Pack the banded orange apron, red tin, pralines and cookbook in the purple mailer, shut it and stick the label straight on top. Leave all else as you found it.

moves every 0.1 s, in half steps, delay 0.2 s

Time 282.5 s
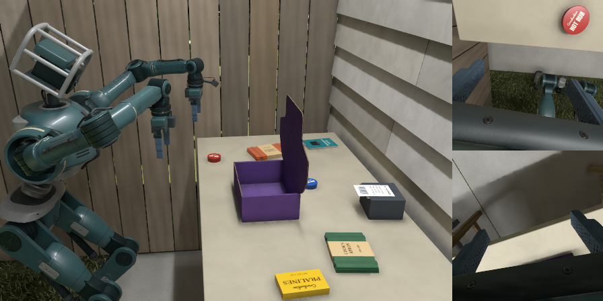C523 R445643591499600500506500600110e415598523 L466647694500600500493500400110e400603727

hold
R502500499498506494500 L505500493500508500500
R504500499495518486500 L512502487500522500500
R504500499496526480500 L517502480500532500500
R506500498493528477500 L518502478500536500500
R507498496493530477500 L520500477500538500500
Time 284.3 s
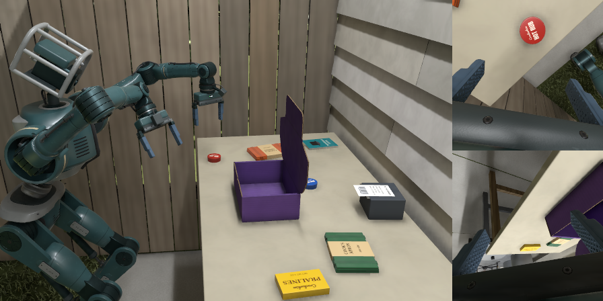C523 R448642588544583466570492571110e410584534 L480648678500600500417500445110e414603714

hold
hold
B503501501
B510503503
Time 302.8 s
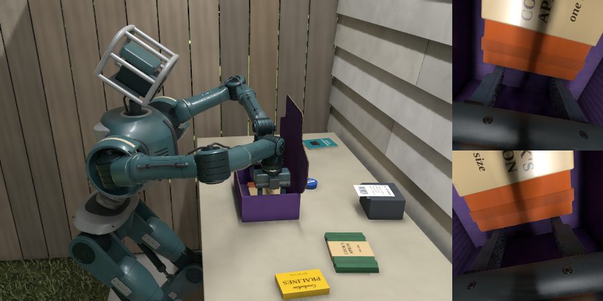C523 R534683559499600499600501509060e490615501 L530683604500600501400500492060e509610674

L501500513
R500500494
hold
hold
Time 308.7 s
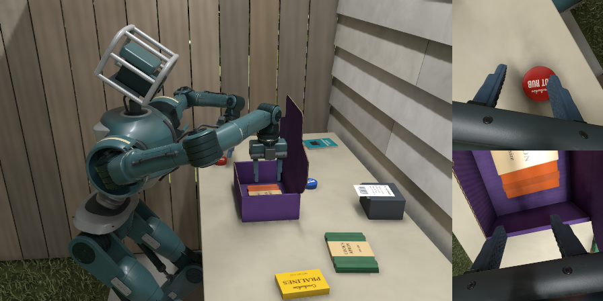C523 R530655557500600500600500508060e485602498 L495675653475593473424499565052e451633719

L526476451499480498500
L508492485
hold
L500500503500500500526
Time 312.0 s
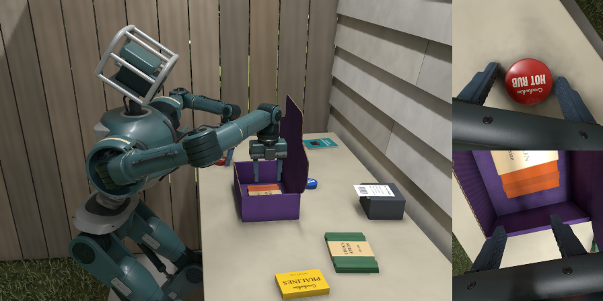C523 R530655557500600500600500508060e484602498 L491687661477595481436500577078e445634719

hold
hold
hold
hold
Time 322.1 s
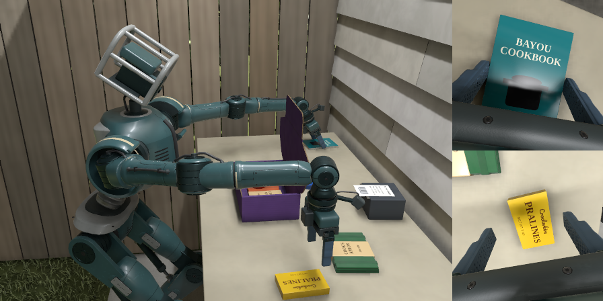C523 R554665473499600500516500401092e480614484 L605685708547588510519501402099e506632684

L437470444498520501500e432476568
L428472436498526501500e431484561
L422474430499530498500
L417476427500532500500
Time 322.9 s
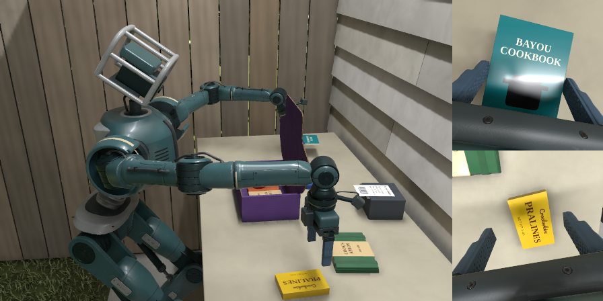C523 R554664473499600500516500401092e480614484 L578671683548588495489501401099e479625709

L417474427498532501500
L417476427500532503500
L417476427500532500500
L417474427500532500500
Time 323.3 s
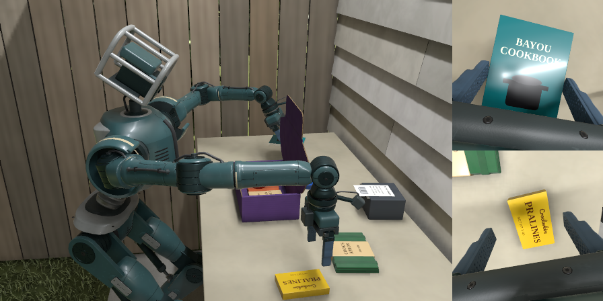C523 R554664473499600500516500401092e480614484 L560666668546587484466501406099e470627714

L415474425498532501500
L417476421498534501500
L424478417500536500500
L433478409500536500500
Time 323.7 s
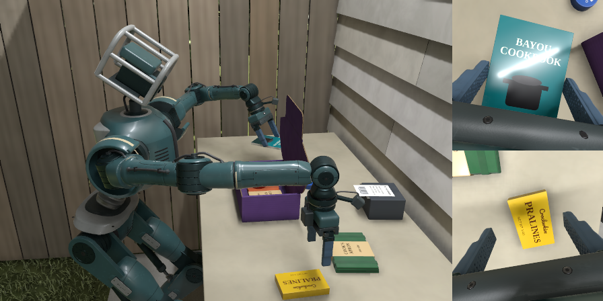C523 R554664473499600500516500401092e480614484 L544662654542588476448501415099e464628716

L445480402500536500500e542474481
L460484394498538501500e560460471
L474488389498538501500
L489492387500536500500
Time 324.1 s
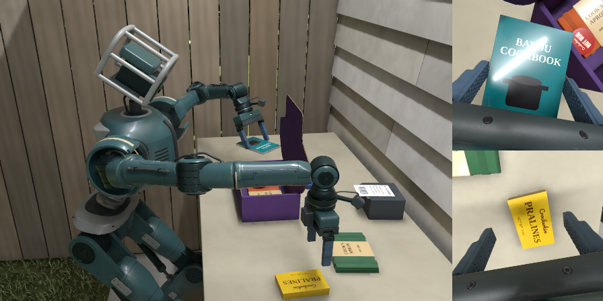C523 R554664473500600500515500401092e480614484 L527657634533588465426501433099e468626714

L504496390500534500500
L515498390500532500500
L523500389499532498500e582468417
L523500389497532500500
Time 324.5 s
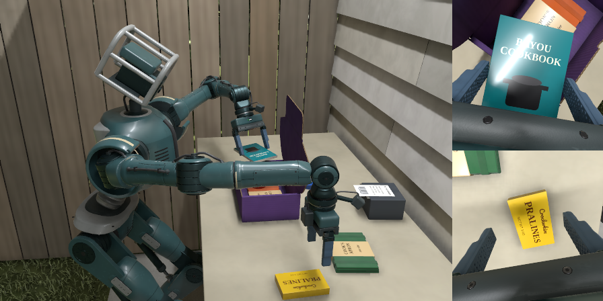C523 R554664473500600500515500401092e480614484 L524655610522588458411501454099e486617704

L524498391497530500500
L525500395500530500500
L523500408500526500500
L517500429499520498500
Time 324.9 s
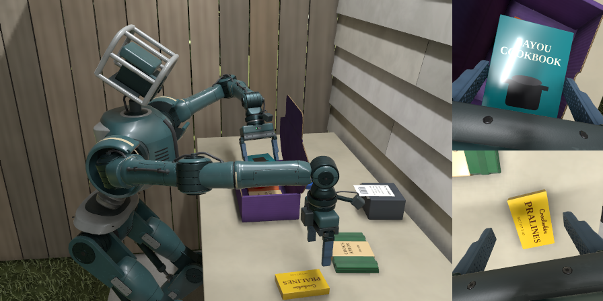C523 R554664473500600500516500401092e480614484 L529655587511588453403500477099e503612685

L510498457499512498500
L505498482
hold
hold
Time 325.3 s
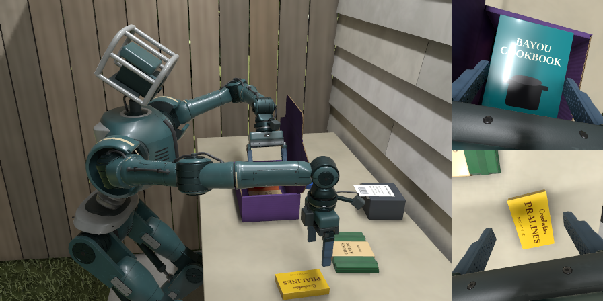C523 R554664473500600500516500401092e480614484 L532656571504588453400500492099e511612671

hold
hold
L494528502e498504507
L491558505499500498500e499516511
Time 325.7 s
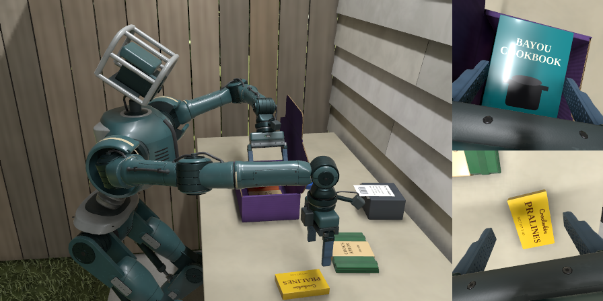C523 R554664473500600500516500401092e480614484 L532656571504588452400500492099e511612670

L493578504e504530507
L497580503e507534499
L500568500e506528500
L500552500
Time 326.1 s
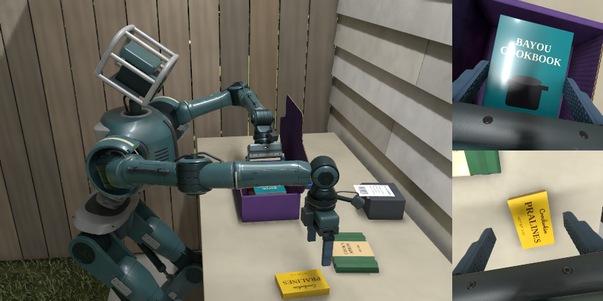C523 R554664473500600500516500401092e480614484 L531668571505588452400501492099e511615671

L500540500
L500534500
L500520500
hold
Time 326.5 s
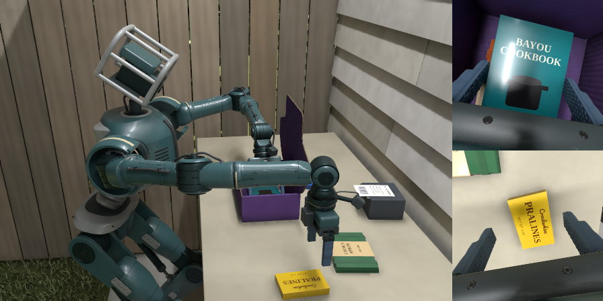C523 R554664473500600500516500401092e480613484 L531679571505587452400501492099e512621671

hold
R483522496 L500498500500500500511
R468544494 L500494500
R458556489 L500470500
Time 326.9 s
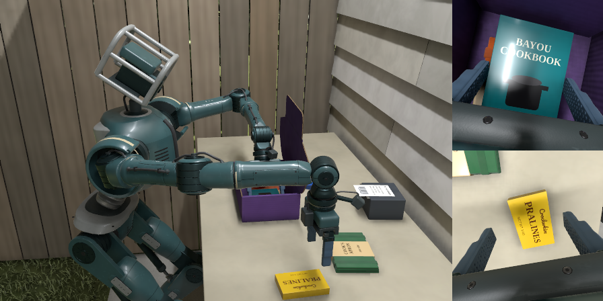C523 R554665473500600500516500401092e480614484 L531681571505587452400501492100e513622671

R461556492 L500442500
R469552495 L500416500e493460501
R480544496 L497402503e490454504
R490540498 L483406517e483458515
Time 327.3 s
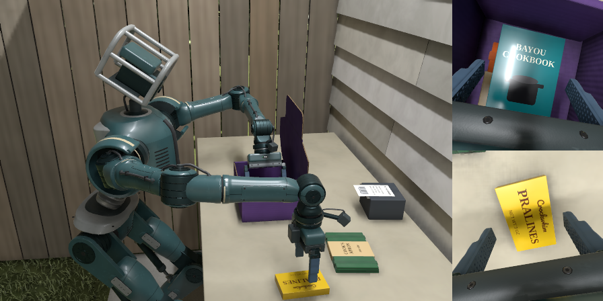C523 R546675472500600500516500401092e472616474 L531674571505587452400501492110e512620672

R496538498 L470424532e477468531
R500538500 L467448535
R500534500 L473474527
R500520500 L483492515
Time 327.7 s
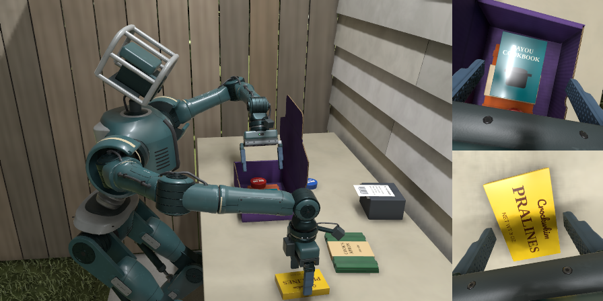C523 R544685471500600500516500401092e469619471 L527654576505587452400501492110e509611675

hold
R500500500
hold
R501500502500498500477
hold
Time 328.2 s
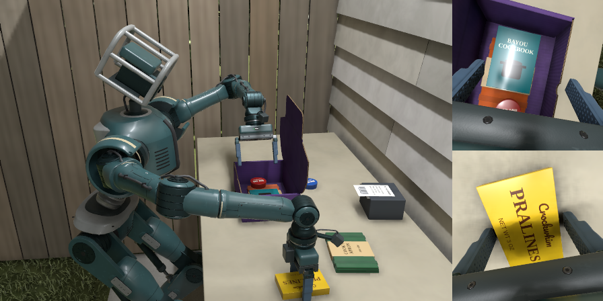C523 R543688471500600500516500401092e470621471 L524652579505588452400501492110e506610679

hold
hold
hold
hold
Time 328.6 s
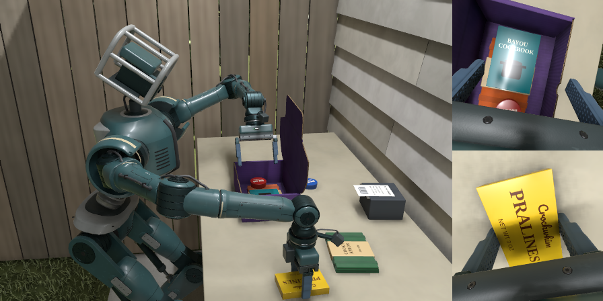C523 R544688471500600500516500401074e470622471 L524652579505588452400501492110e506610679

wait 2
R495478504
R486456512500498500500
R467454526500486500500e464468481
R448468541500474500500
R438484547500470500500
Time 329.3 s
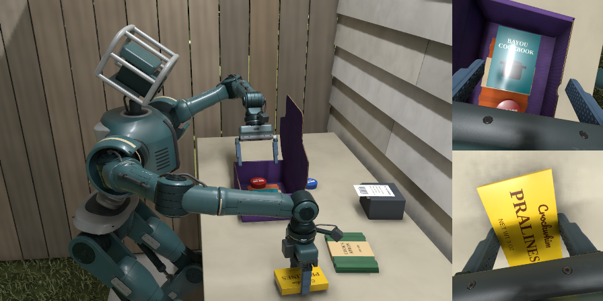C523 R542684472500600500517500401074e468619470 L524652578505588452400501492110e506610679

R435492547501468502500
R436496546501468502500
R441496544501468502500
R451496535501474502500
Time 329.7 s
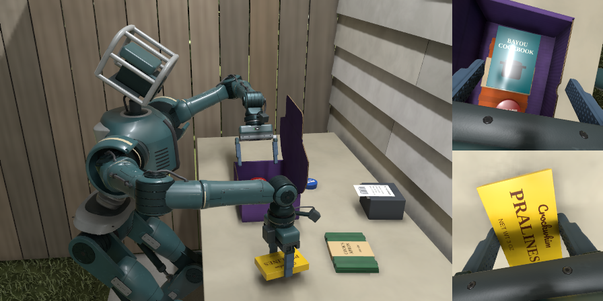C523 R530679481501600500537499407074e458616464 L524652578505588452400501492110e506610679

R466496525501482502500
R482498513
R495500504500498500500
R500500500
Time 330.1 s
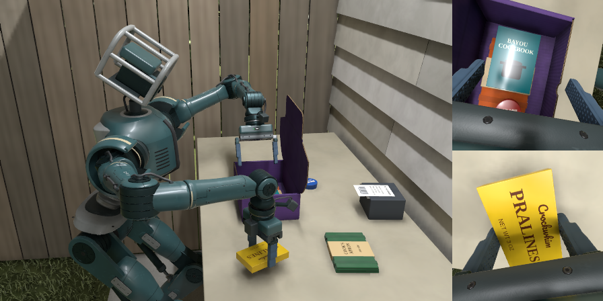C523 R520678489500600500554500416074e451616460 L524652578505588452400501492110e506610679

hold
R500498500
R500492500e501486502 L500492500e500492500
R500480500e501474502 L500480500e500478500
R500466500e501462502 L500466500e500464500
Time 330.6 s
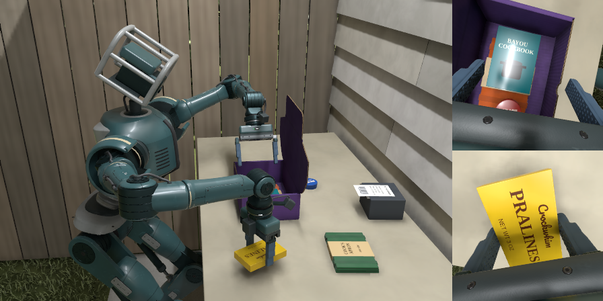C523 R519678489500600500555500417074e451616460 L524652579505588452400501492110e506610679

R500454500e500458500 L500454500e500456500
R500444500e500452500 L500444500e499452498
R500448500e500454500 L500450500e500454500
R500454500e500456500 L500454500e500456500
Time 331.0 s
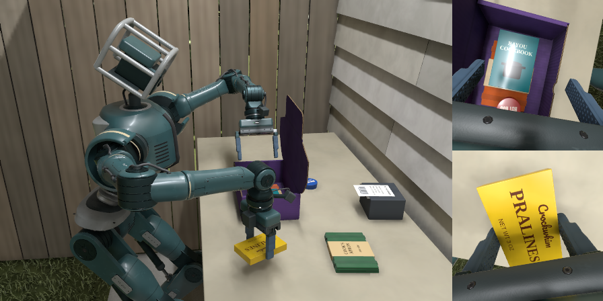C523 R519673489500600500555500416074e451609460 L524647578505588452400501492110e506603679

R500458500e500456500 L500458500e500456500
R500456500e500456500 L500456500e500456500
R500456500e500458500 L498458501e500458500
R500456500e500458500 L500458500e500458500
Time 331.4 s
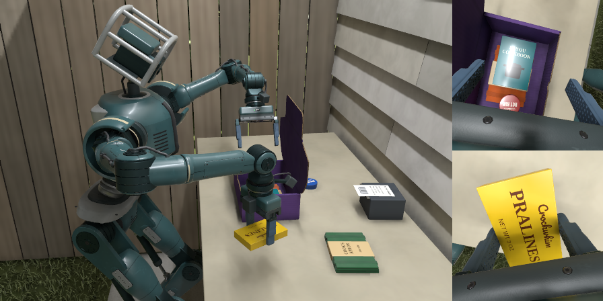C523 R519661489500600500555500416074e451599460 L524635578505588452400501492110e506593679

R500460500e500458500 L500460500e500458500
R500458500e500458500 L500460500e500458500
R500460500e500458500 L500460500e500458500
R500468500e503460500 L500468500e501462502
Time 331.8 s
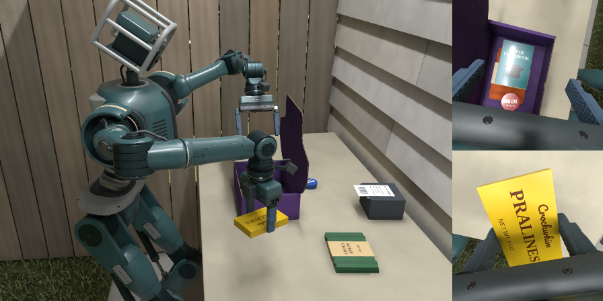C523 R519652489500600500555500416074e451590460 L524626578505588452400501492110e506584679

R500482500e503474500 L500482500e500474503
hold
hold
hold
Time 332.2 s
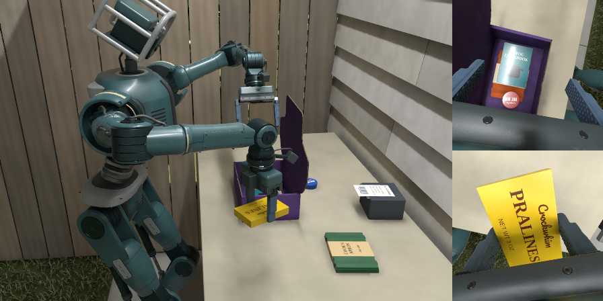C523 R519645489500600500555500416074e451582460 L524619578505588452400501492110e506577679

hold
hold
B499499505
B495498518
B489495536
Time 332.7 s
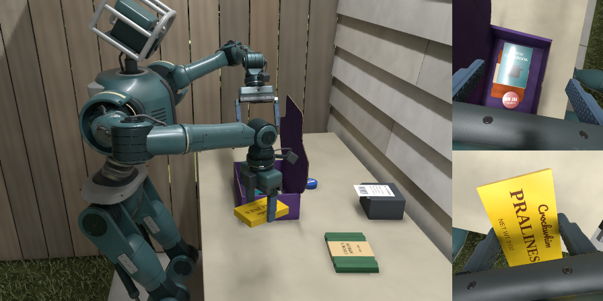C523 R519645490500600500555500416074e451582460 L524619579505588452400501492110e506577679

B484493552
B482491561
B482491562
B484491556
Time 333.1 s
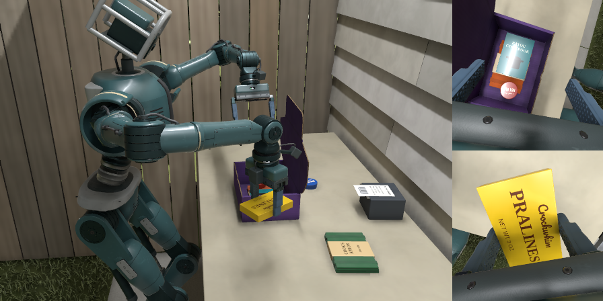C523 R524645498500600500563500422074e459582463 L520619587509588453402501483110e493577686

B488494543
B493497526
hold
hold
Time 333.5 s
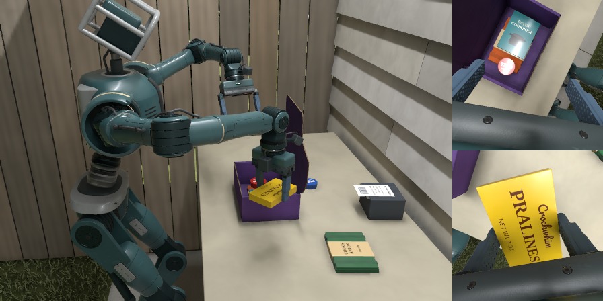C523 R530645515500600500575500433074e471582469 L511619602517587455406501467110e469577694

hold
hold
hold
R497506524500490500500
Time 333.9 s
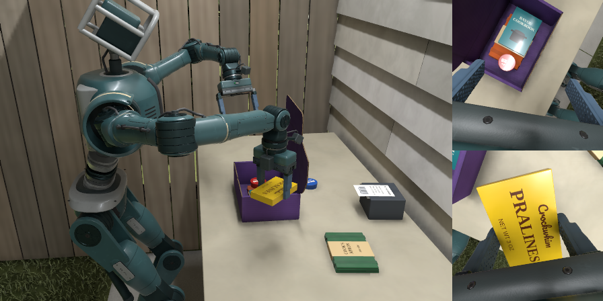C523 R530645516500600500576500434074e472582469 L511619603518588455406501465110e466577695

R494514551500478500500
R491520572500470500500
R491522580500466500500
R489522584500466500500
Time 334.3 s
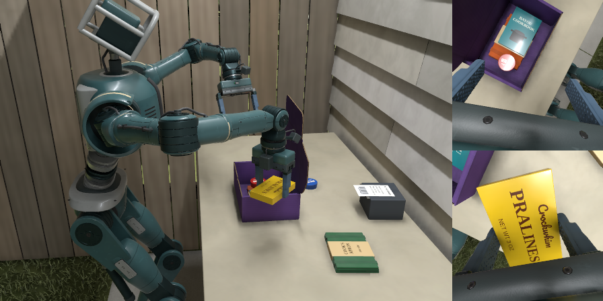C523 R530647521500600500580500440074e475582471 L511619603518588455406501465110e466577695

R490522583500466500500e541494549
R493522583500464500500e541496552
R498518582499464498500
R500516582499466498500
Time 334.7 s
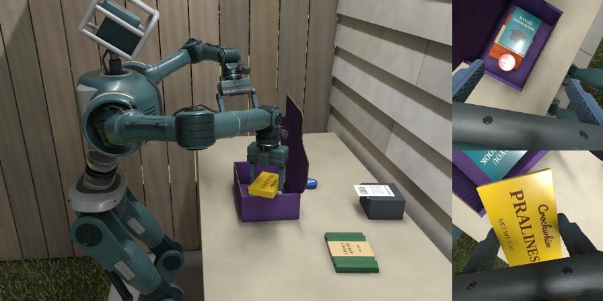C523 R528652539500600500593500462074e483582480 L511619603518588455406501465110e466577695

R503516582500466500500
R510514584500464500500
R513512579500466500500
R512508564500474500500
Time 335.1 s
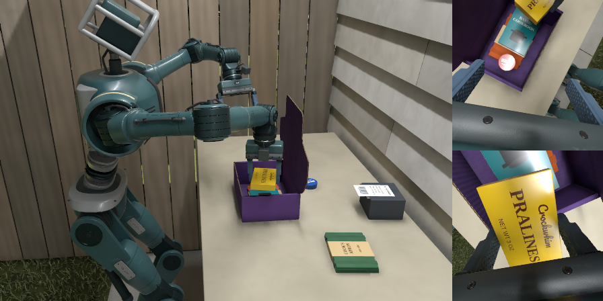C523 R527656556500600499599500488074e492583493 L511619603518588455406501465110e466576695

R507506544502482499500
R504502523
hold
R500500500500500500500
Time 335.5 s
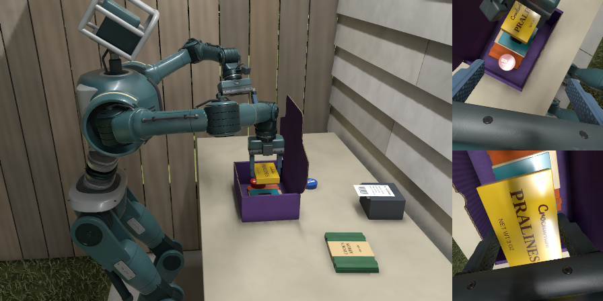C523 R530658570500600500600500508074e497585505 L511619603518588455406501465110e466576695

hold
R500504500
R503524500
R504548502
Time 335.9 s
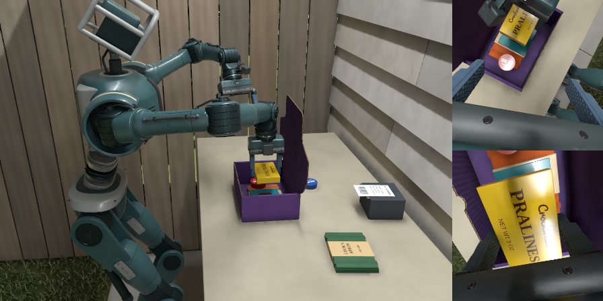C523 R530658571500600500600500509074e497586506 L511619603518588455406501465110e466576695

R503564500e508524515
R501566502500498500500e506526513
R500554500
R500542500500500500500
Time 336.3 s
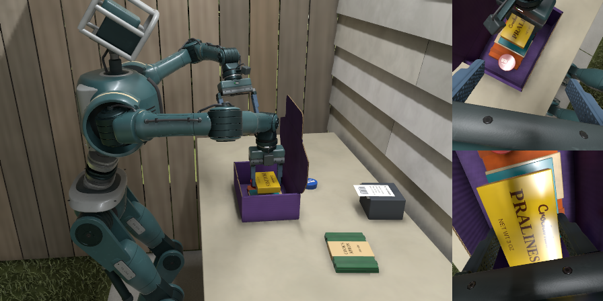C523 R530669571500600500600500509074e498589508 L511619603518588455406501465110e466577695

R500532500
R500528500
R500518500
hold
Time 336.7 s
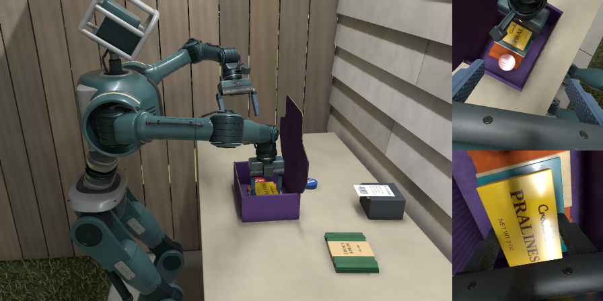C523 R530678572500600500600500509074e499595509 L511619603518588455406501465110e466577695

hold
hold
R500498500500500500512 L521502527494504500460
R500494500 L540502555490508498460
R501470502 L555504574486512496460
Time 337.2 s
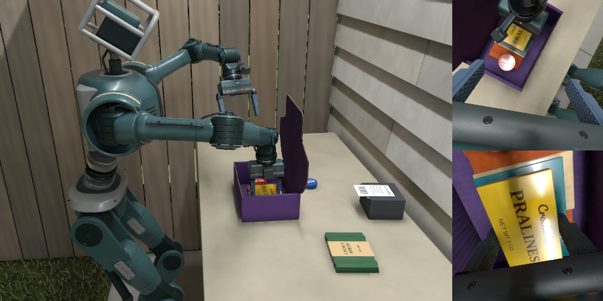C523 R530679572500600500600500509074e499596510 L511619603518588455406501465110e466577695

R500440500 L560504580485514498460
R499412498 L561504582485514498460
R498398494 L563506581485514498460
R493396477 L566508578483514496461e500524503
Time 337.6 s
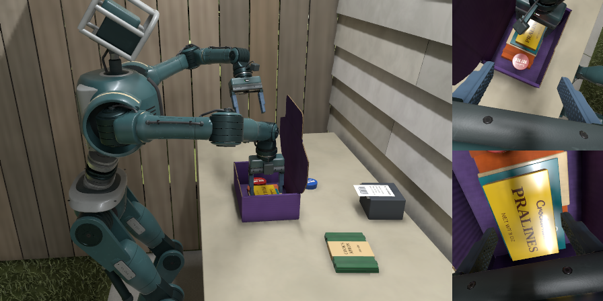C523 R530673572500600500600500509086e499593509 L521619617515583446404499473082e462585702

R489404457 L568514571483514496500
R491412441504500502500e467456438 L570526553485514495500
R498416435508500503500 L569538533485514495500
R507418430513500502500 L557540514489510496500
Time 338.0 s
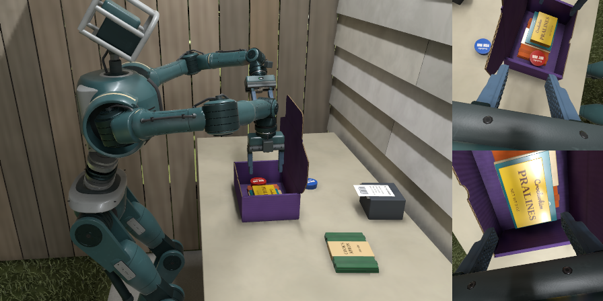C523 R529652567501600500600499509086e495583502 L536621634510575434401499483046e462591702

R513420430513500502500 L538532501493506498500
R520420429515500502500 L519516497
R530428431517502501500
R551444434517502501500
